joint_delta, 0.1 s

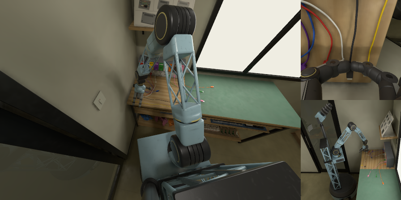R joints -1 40 15 115 -5 23 -143, 642 168 817, 2 14 -99, -93 36 3, 0, tips 0 -12 158, 30 126 155, 0 8 161, -30 126 156. Torso joints 486. Base. Camera 11 188 1627, 56 -12 -82, -21 -98 0

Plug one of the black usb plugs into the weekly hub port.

R495486494504503509514500t500509495i500500500m500486491r500500500 B500500500
